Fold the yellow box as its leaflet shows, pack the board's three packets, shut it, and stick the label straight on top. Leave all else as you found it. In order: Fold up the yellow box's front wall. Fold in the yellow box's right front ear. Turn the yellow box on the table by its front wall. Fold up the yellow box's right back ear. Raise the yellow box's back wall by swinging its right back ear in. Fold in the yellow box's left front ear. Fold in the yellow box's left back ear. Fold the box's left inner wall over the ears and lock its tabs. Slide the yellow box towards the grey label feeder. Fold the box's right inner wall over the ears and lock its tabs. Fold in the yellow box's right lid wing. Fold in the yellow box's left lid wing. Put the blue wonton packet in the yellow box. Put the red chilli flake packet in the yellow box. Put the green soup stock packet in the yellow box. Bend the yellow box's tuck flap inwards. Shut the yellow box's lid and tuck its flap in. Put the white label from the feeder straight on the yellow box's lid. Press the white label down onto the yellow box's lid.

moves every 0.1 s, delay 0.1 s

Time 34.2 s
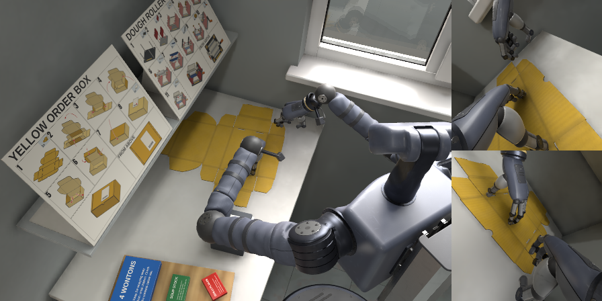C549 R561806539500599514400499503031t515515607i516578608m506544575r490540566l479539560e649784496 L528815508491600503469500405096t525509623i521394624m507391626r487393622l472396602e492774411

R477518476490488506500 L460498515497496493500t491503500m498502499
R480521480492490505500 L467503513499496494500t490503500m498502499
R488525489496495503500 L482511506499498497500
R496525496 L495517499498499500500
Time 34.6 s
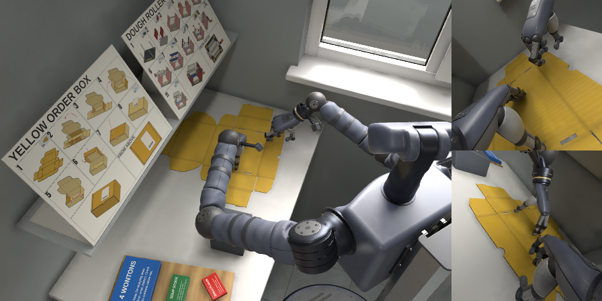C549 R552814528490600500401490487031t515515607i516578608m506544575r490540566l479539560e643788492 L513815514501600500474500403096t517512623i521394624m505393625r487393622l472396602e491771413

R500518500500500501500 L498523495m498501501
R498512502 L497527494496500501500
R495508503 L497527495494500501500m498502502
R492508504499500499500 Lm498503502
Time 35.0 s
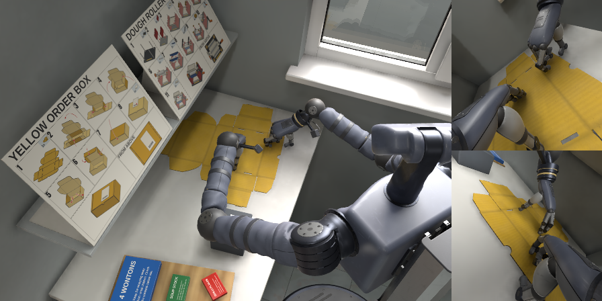C549 R552819527489599500401489487031t516515607i516578608m506544575r490540566l479539560e642790490 L513816513500600502474502403096t514512623i521394624m505391624r487393622l472396602e492772412

R488508505 Lm498504503
R488508506
R491508504 Lm498505504
R493507504t498502499 Lt502500500
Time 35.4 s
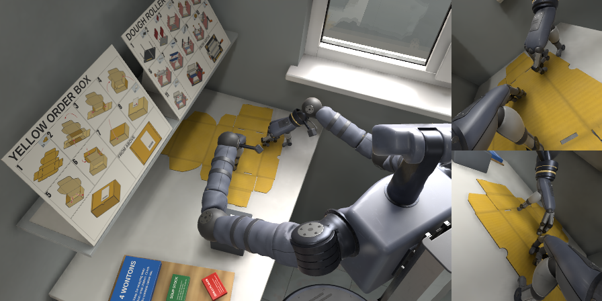C549 R549819528490599500401490487032t518513608i516578608m506544575r490540566l479539560e639789491 L513816513499600503474502403096t514512623i521394624m504391624r487393622l472396602e492772412

R493503503t497503499
R492499503499500499500 Lt503500500m499506503
R490494504t497504499 Lm499506503
R488489504t497505498
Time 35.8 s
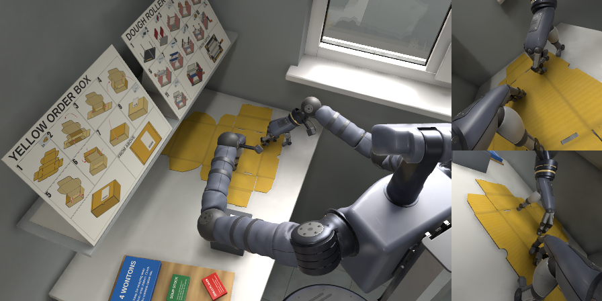C549 R549818528491600499401491487033t517513608i516578608m506544575r490540566l479539560e639788491 L513816514500600503474503403096t514513623i521394624m503392625r487393622l472396602e491772412

R486487504500499503500 Lt503499500
R483485505499499506500t497506497 Lt503499501m500506504
R480485506498500510500
R477485509498500513500t498507496 Lt504498501m502506504
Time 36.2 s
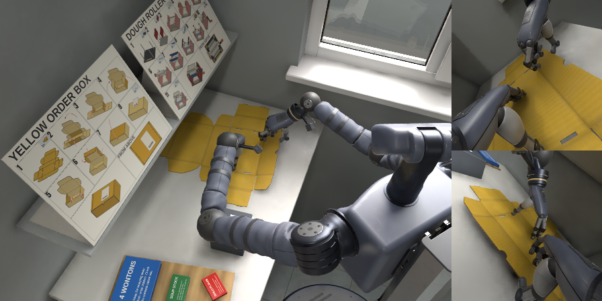C549 R545812530485599498402485487033t516513609i516578608m506544575r490540566l479539560e637786492 L512816514499600504475503403096t514513622i521394624m500393625r487393622l472396602e491772412

R474488514498500514500
R469493520499500512500t496508496
R464504525499499508500t493508497 Lt506499500m505508502
R464512526t493504498 Lt507499500
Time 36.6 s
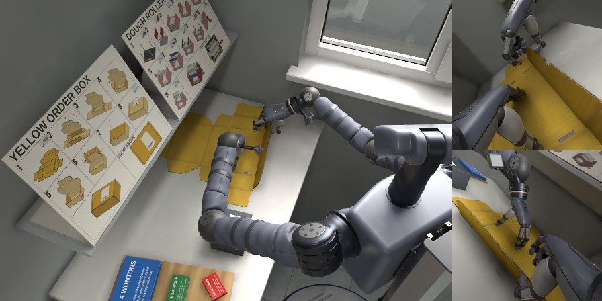C549 R536806535468595497406468488027t517519606i516578608m506544575r490540566l479539560e632784493 L512816513499600504476503403096t513512623i521394624m499392626r487393622l472396602e491772411

R470508519500500502500t495501499 Lm505508502
R480508511t496500499 L502527494t505496501m505508503
R491504507500501499500t498499500 L503527495t505496501m506509503
R501498504500500497500t499498500 Lt505495501
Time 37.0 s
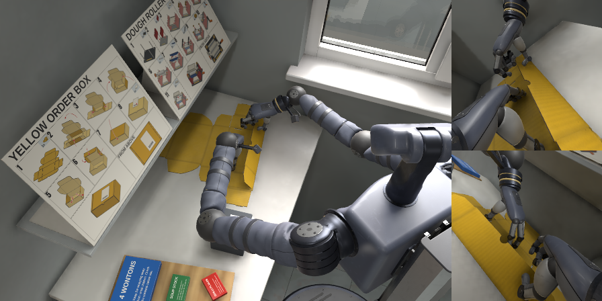C549 R526809540466594496407466488026t513520605i516578608m506544575r490540566l479539560e619776494 L512816513499600503476503403096t515512622i521394624m502391625r487393622l472396602e491772412

R515490501501500496500t500497500 Lm506510503
R527486498501500496500t500497501 L504525496t504496501
R534488499502502496500t501497500 L505519496494501500500t503496501m505511503
R535494503503504494500t501497500 L507512497495501499500
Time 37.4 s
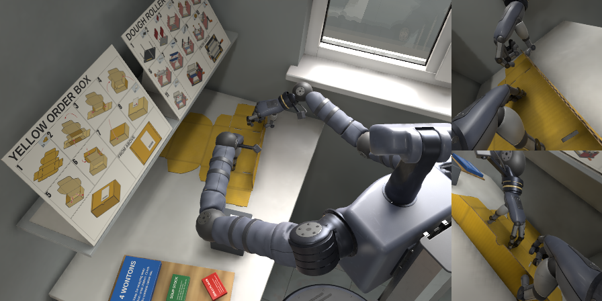C549 R535803539471596498405471488029t513517606i516578608m506544575r490540566l479539560e626779495 L511816514499600503476503403096t517512622i521394624m503392625r487393622l472396602e491772412

R535497509506506490500t502498500 L509502498496502499500m505512503
R534498513508508488500 L512494497497502500500t501497501
R534498514509509488500 L520494494498501503500t498500500
R534498512509509487500t501500500 L529495492500500506500t497503500m501499500e501498503
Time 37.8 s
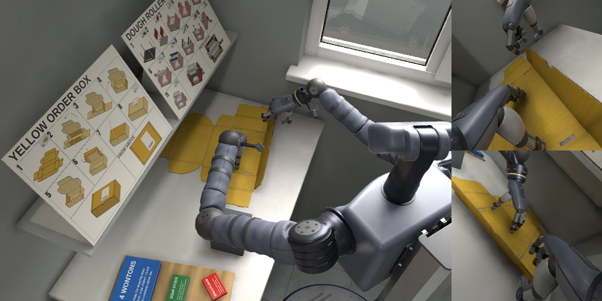C549 R551802544486598510401486496030t515516607i516578608m506544575r490540566l479539560e639782497 L515814513499600501475501403096t519509623i521394624m508402628r487393622l472396602e491772412

R534498512509509487500 L534499492501500507500m499493498
R530499512508508489500 L530503493501500506500t498502500m496492498
R517500507504504493500 L519510494m498494498
L507515495499500501500m497497499
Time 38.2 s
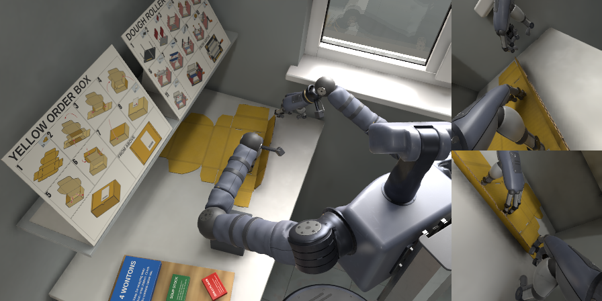C549 R564801549504597523400502507030t516516607i516578608m506544575r490540566l479539560e648780499 L527814510491600503475500403096t516512623i521394624m507396626r487393622l472396602e492773413

L501519496
R498501500500500500500 L500523495
L499522496496500500500
hold
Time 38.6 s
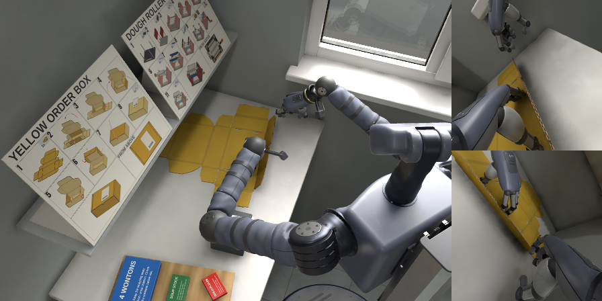C549 R565800549506597524400504508030t516516607i516578608m506544575r490540566l479539560e648779499 L530816509490599505475502403096t513512623i520394624m502393624r487393622l472396602e493775412

Lt503500500i501501500m503500502
R498502502 L497522496t504500500
Lm503500503
Lt505499501i501501501m503500503
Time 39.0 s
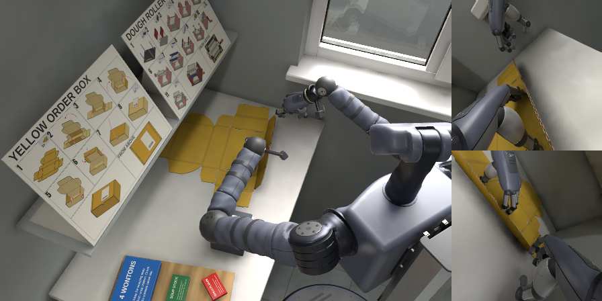C549 R565801549506597524400504508030t516516607i516578608m506544575r490540566l479539560e648779499 L530816509489599505476502403096t513513622i521394624m502394624r487393622l472396602e493775412

Li501502501m504500503
Lt505499501i500501500
Lt505499501i499500500
R498506504500501500500 Li500499500
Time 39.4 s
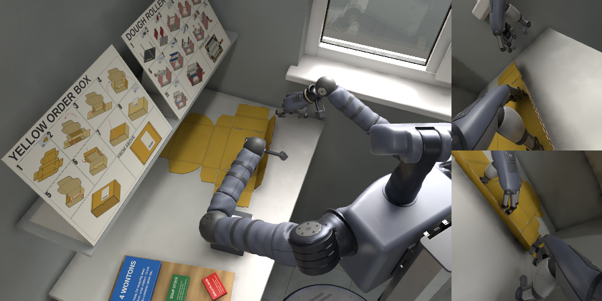C549 R565801549506597524400504508030t516516607i516578608m506544575r490540566l479539560e648780499 L530816509490599506475503403096t514512623i521395624m503394625r487393622l472396602e493775412

R496519509500502501500 Lt506499501i500499500
R491529514500503502500
R481522513500503501500 Lm504500501
R473510509
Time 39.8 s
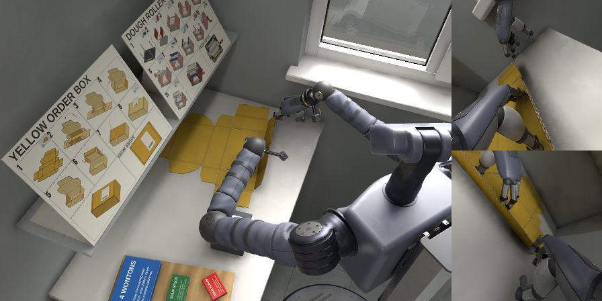C549 R563808553505597524401502512030t516516607i516578608m506544575r490540566l479539560e647781498 L529816509489599506475503403096t514512623i521394624m503394625r487393622l472396602e493775412

R468505506498500500500i500501500
R468505503496500501500 Lt506499500
R471506497492500501500
R475506492490500502500 Lm503500502
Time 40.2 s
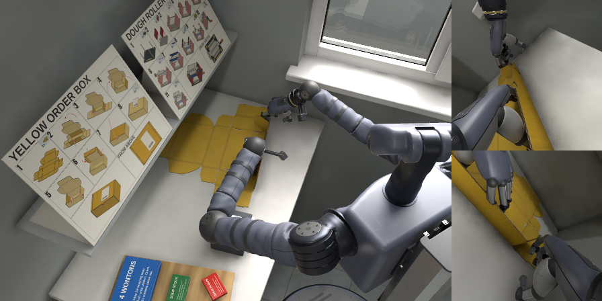C549 R550810553504598519401501512030t516516607i516578607m506544575r490540566l479539560e635779498 L529816509490599505476503403096t515513623i521394624m504393625r487393622l472396602e493775412

R481505489490500502500i500501500 Lt506499501
R487505486490500502500t500504499i500495500
R492504486492500502500t501505499 Lt506498501
R495504488494500501500i501495500
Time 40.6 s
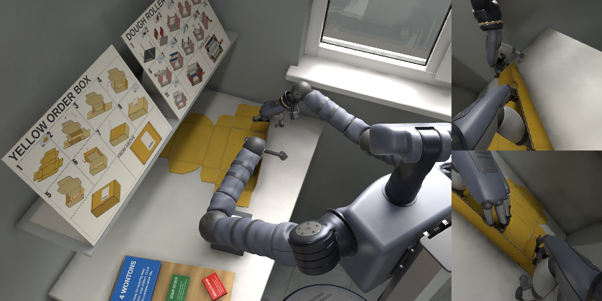C549 R543811546500600504401500512027t516518607i516576608m506544575r490540566l479539560e628777497 L529816509490599506476503403096t515513623i521394624m504394625r487393622l472396602e493775412

R496503493t501504500i501495500
R496502498i501495500
R496502500i501495500
R496502500t499499500i500495500 Lt506498500
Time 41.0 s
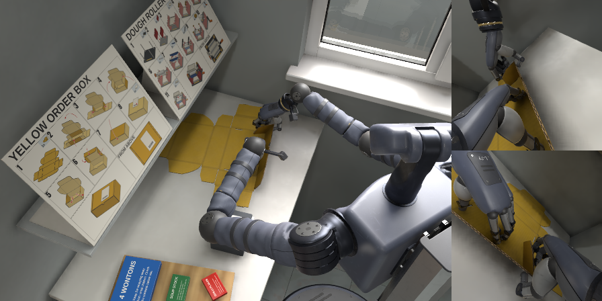C549 R542811542500600501401500512020t517522606i517570608m506544575r490540566l479539560e627778496 L529816509489599506475503403096t515513623i521394624m504393625r487393622l472396602e493775412

R496501499t499497500i500495500 Lt506497500
R496501499t500505499i500497499m500500499r500500499 Lt506497501
R496501500t502513496i502492495m500500497r500500497l500500498 Lt507496501
R496501500t503520493i503486492l500500497 Lt507495501
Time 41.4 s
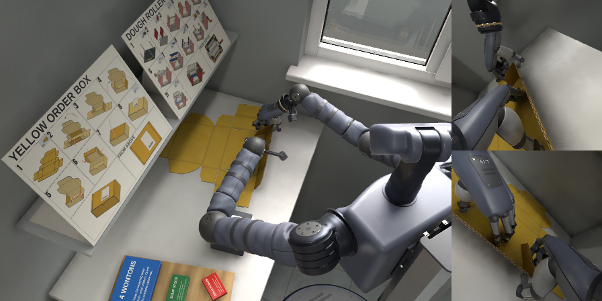C549 R541811541500600501401500512018t516522606i517566608m506543574r490540566l479539559e627779496 L529816509490599506475503403096t515513622i521394624m504393625r487393622l472396602e493775412

Rt503517494m500500497r500500497 Lt509495501
R498501501t502514496i502489496m500500497r500500497l501500497 Lt509496501m502501501
R498500501t502512496i501494500m500500497r500500497
R497500500t502513495i500493499m500500497r500500497l501501498
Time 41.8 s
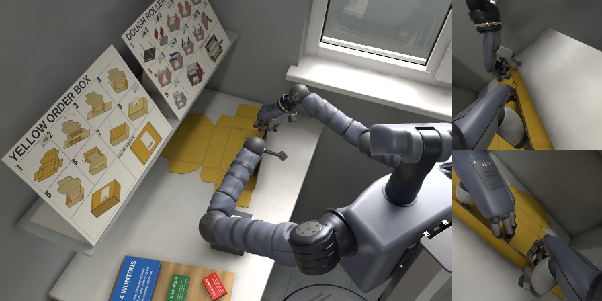C549 R541810541500600501401500512000t517534604i520554603m506544570r490540562l479539556e627779495 L529816509489599505475502403096t516512622i521394624m505393625r487393622l472396602e493775412

R497501500t503515493i501491497m500500497r500500497l500500498 Lt508496501
R497501500t503517491i502489496m500500497l500500498 Lt507496501
R497501499t503518490i502488495m500500497r500501497l500500498 Lm502502502
Rt503518489i502487494m500500497l500501498 Lt506496500
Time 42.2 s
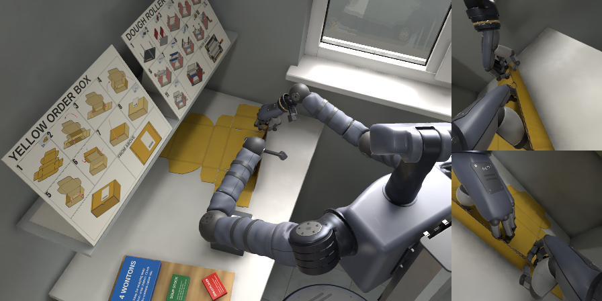C549 R540810540500600501401500512000t517535606i519554605m506544567r490540559l479539553e627779495 L529816509489599505475502403096t516513622i521394624m504393625r487393622l472396602e493775412

R497502499t504519488m500500497
Ri502486493m500500497r499501499l500501499 Lt506496501
Ri502486492l500501499 L500523497495500500500t503495501
hold
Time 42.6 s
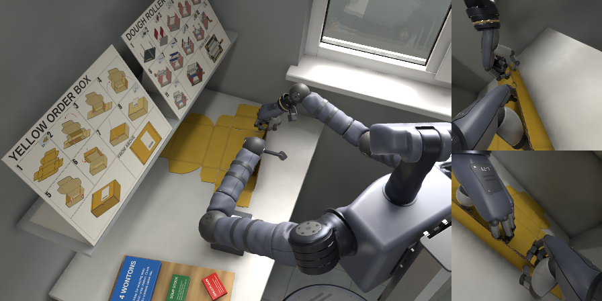C549 R540809541499600501401499513000t517535607i520553607m506545563r490541557l478541551e627779495 L529816509490599505475503403096t515513622i521394624m505393625r487393622l472396602e493775412

Rt503519487r500502499l500501500 Lt505495501m501502503
R497503499499499499500 L500523497t503495501m501503503
hold
hold
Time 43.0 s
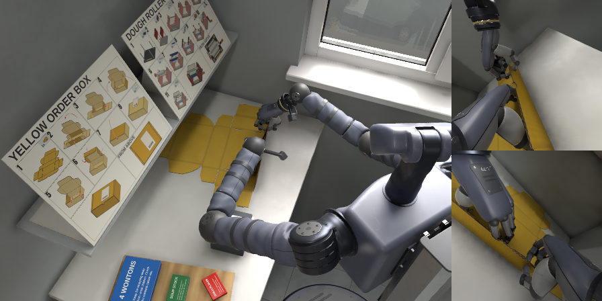C549 R540809540499600501401499513000t517535607i519553607m506545563r490543556l478542551e627779496 L529816509490599505475502403096t515513622i521394624m504393625r487393622l472396602e493775412

Li501500500
Lt504495501
hold
Lm501504502
hold
Li502500500
hold
Rt504520486i502487493
Li501499499
hold
Li501498499m501505502
hold
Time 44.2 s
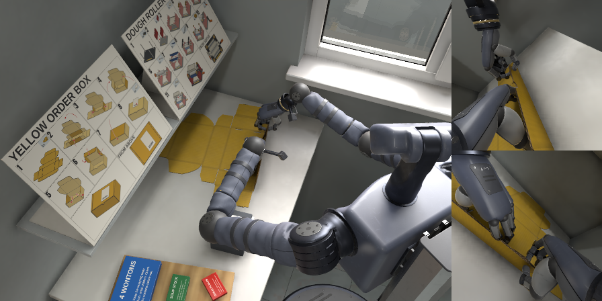C549 R540809541499600501401499513000t517535607i520554607m506545563r490543556l478542551e627779496 L529816509490599505475502403096t515513622i521396624m504393625r487393622l472396602e493775412

hold
L500523497
hold
Li501501500m500506503
Li500502501
Li500503501
Li501504501
Li501505501m501506503
Li501505501
Li501505501
Li501505501
Li501506502
Li501507502
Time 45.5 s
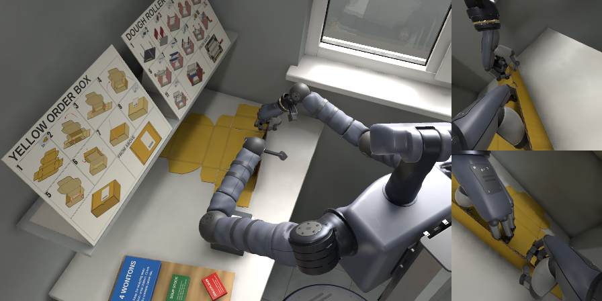C549 R540809541499600500401499513000t517535607i520554607m506545563r490543556l478542551e627779496 L529816509490599506475503403096t515513622i520400625m504394626r487393622l472396602e493775412

Rt505520485 L499519496i501508502
L499512496m501505502
L499504497
L500496497
R500503497500502499500 L497493498496503500500t498502501m501504501
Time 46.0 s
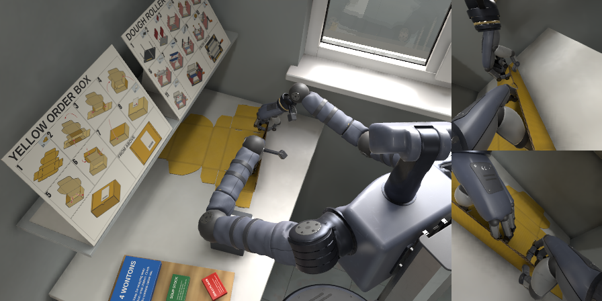C549 R540809540499600500401499512000t519536606i520554607m506545563r490543556l478542551e627779495 L529815509490599503476501403094t519509623i521405627m505395627r487393622l472396602e493774412

R504502493500505499500 L492494502498506499500t497503500m500501499
R508502490500508499500 L488497504499508498500t497503500i500494499m499496498
R509502489500510499500t502518488i502486492 L487499504499509498500i500488498
R508502488500511499500 L487499504499510498500i500488497m499496499
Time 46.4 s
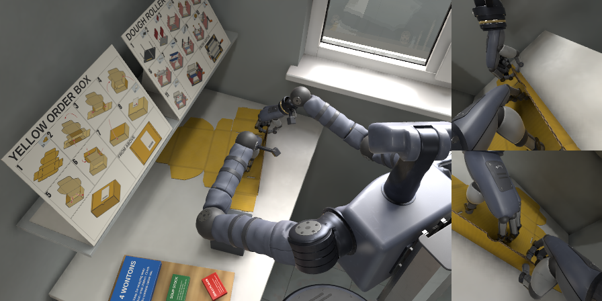C549 R541810537500600500402500521000t520537605i520554608m506545562r490543556l478542551e630782494 L525813509492600501466499406096t516512623i521404627m504396626r487393622l472396602e491772412

R508502487500511500500 L487500504499510498500
R508502488500511500500t502515489i502488492 L487501504499509497500i500497499
R508502488500511499500t503517488i503486491 L488500504499509497500
R507502488500511499500 L489500503500510498500
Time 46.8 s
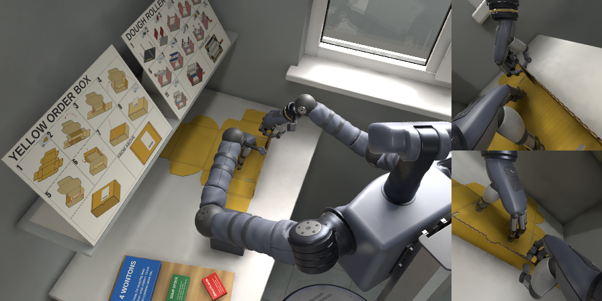C549 R545810532499600501407499537000t519538605i519554608m506545562r490543556l478542551e635787491 L520813511497600501453499412096t516512623i521394624m504394626r487393622l472396602e491770413

R506502487499511499500 L491501502500510498500
R507502487499511499500 L492501501499509498500
R506502486500511499500 L492500501499509498500
R506502484500511499500 L493500500500510499500
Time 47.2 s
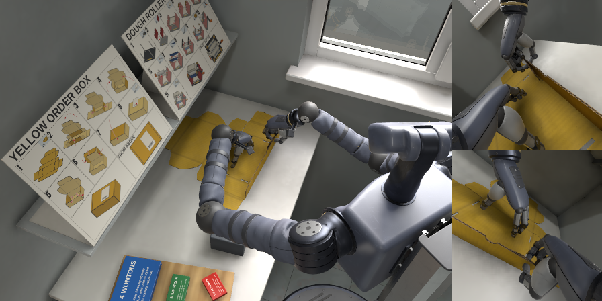C549 R548810526499600501415499552000t519538605i519554608m506545562r490543556l478542551e637792488 L516813512500600500440500420096t516512623i521394624m504394626r487393622l472396602e492769415

R505502482499511499500 L496500498500511500500
R504502481499511499500 L498500497500511500500
R504502481500511500500 L499500496500510500500
R504502482500511500500 L500501495500510500500
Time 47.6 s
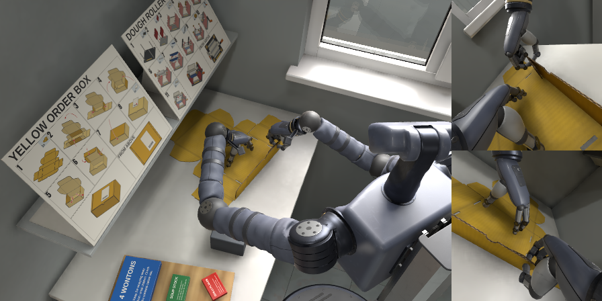C549 R550810518500600501425499566000t519538605i519554608m506545562r490543556l478542551e638796483 L514813511501600500428501431096t516512623i521394624m504394626r487393622l472396602e493768418

R503501482499510499500e498505493 L501501495500510500500
R502501485499508499500t502516489i503486490e499501498 L501500497500508500500
Re500500501 L501500499
Rt502515491i503487492
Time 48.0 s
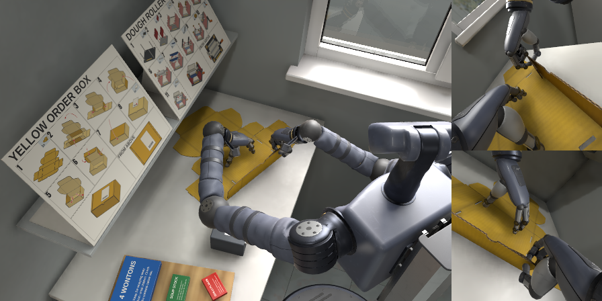C549 R551810512499600501434499575000t520538605i519554608m506545562r490543556l478542551e638798480 L515813509501600500419501441096t516512623i521394624m504394626r487393622l472396602e493767419

Rt502516490i503485490
hold
R501501496499503500500 L500500499500502501500
R502501490499507500500e498502497 L501500496500505500500
R503501486500509499500e500500500 L502500494500506500500
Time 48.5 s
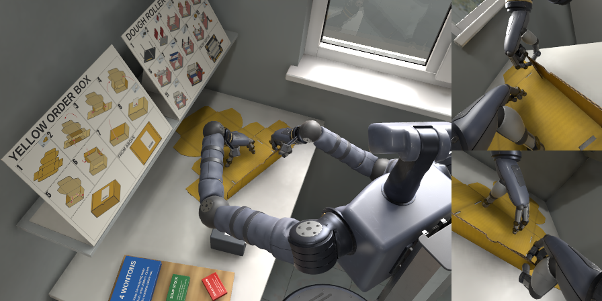C549 R551810511500600500435499576000t520538605i519554608m506545562r490543556l478542551e638798480 L515813509500600500419500442096t516512623i521394624m504394626r487393622l472396602e493767419

R503501484500510499500e499499500 L501500494499506500500
R503501484500511500500e498500499 L502500494500507500500
R503501485499511500500e498499501 L502500494500507500500
R503501485499510500500e497497504 L501500494500507500500
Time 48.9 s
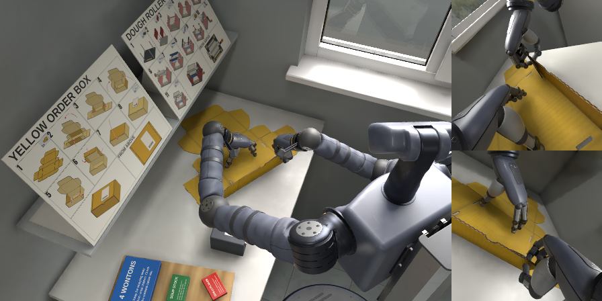C549 R552810506500600501446499584000t520537605i519554608m506545562r490543556l478542551e638798480 L515813507500600500414500449096t516512623i521394624m504394626r487393622l472396602e493767419

R503501485499510499500e497496505 L502500494500507500500
R503501485499511499500e495497502 L502500494500506500500
R503501485500511500500 L502500494500506500500
R503501488500508500500 L502500495499505500500
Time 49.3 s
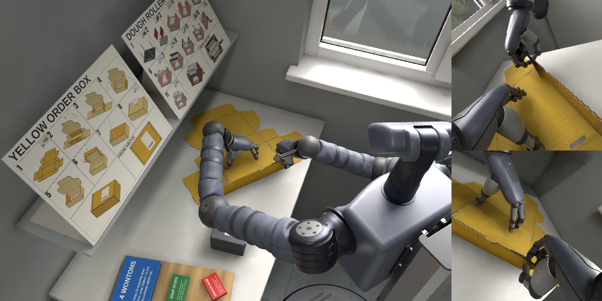C549 R554810498500600500462500592000t519537605i519554608m506545562r490543556l478542551e636797481 L516813504500600500408500460096t516512623i521394624m504394626r487393622l472396602e493767419

L501500498500503500500
R500501499499501499500
hold
hold
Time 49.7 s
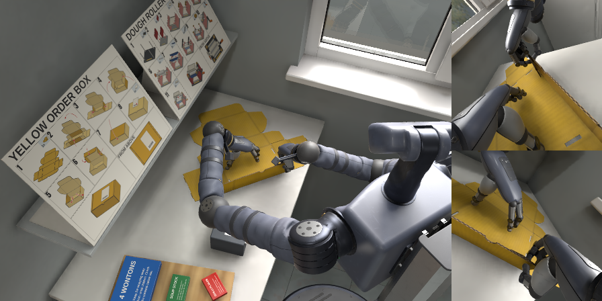C549 R555810495500600501468499595000t519537605i519554608m506545562r490543556l478542551e634798479 L517813502500600500407500464096t516512623i521394624m504394626r487393622l472396602e493767419

hold
Ri503485489
hold
L501500500
hold
R500501500
Rt501516491
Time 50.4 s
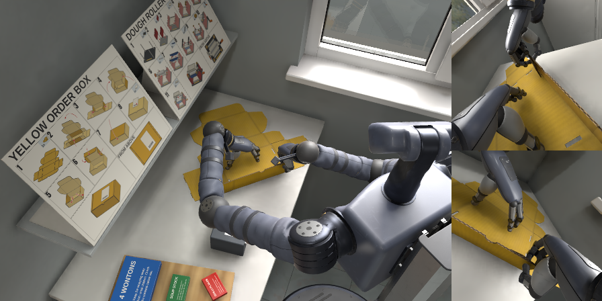C549 R555810495500600501469500595000t520537605i519554608m506545562r490543556l478542551e634798479 L517813503500600500407500464096t516512623i521394624m504394626r487393622l472396602e493767419

L500501500
L501507498499498500500
L502514497499497501500
L500516498500498501500e499504496
L498517498499499501500
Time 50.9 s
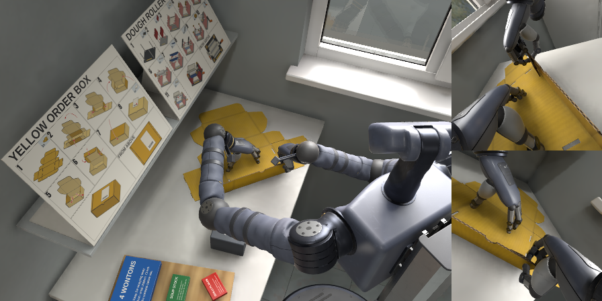C549 R555810495500600501469500595000t519538606i519554608m506545562r490543556l478542551e634798479 L517815502500600500407500462096t516512623i521394624m504394625r487393622l472396602e493768418

Ri504484488 L496522498498500503500
R499501502499499500500t501512493i502487491 L496525498497500504500
R495500503499492500500t501504498i501495497 L496526497t499500500
R491498505499486500500t500499500i500501500 Lm499501503
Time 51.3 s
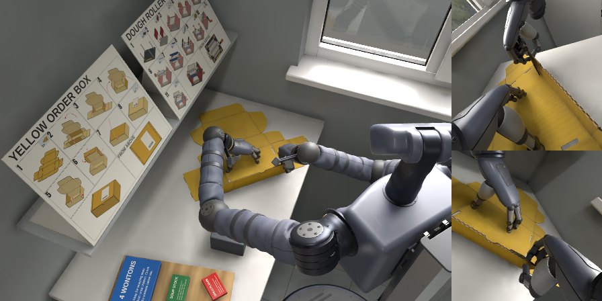C549 R555810494500600501467499594000t519537606i519555608m506545563r490543556l478542551e634798479 L517816502501600503408502461096t515512623i521394624m505392623r487393622l472396602e493768417

R490498505499488500500t500498500i500502500 Lm499502504
R492498504500493500500t500500499i500501500
R495493505t501500499i500501500 Li499500500
R497486507t500495499i499508499m500500501r500499501l500499501 Lm498502504
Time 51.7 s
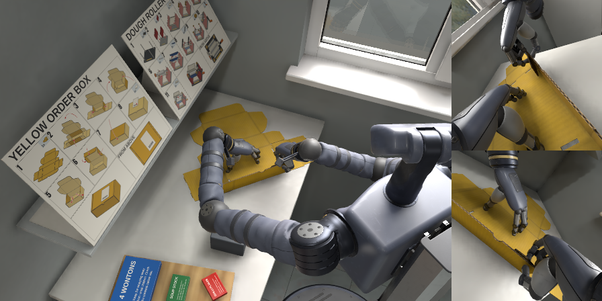C549 R553808495500600501453499588001t519534607i519557609m506545563r490543556l478542551e636797481 L517816502501600503408502461096t515512623i521394624m505393624r487393622l472396602e493769417

R498483510499499500500t498486499i498518498m500499506r500499502l500500503
R499485513500497500500t495476501i496526497r500498506l500499504
R501491519502491501500t496480501i498517499m500500506r500499504 Li501500500m498503504
R502497525504485501500t499493500i499506500m500500506l501498505
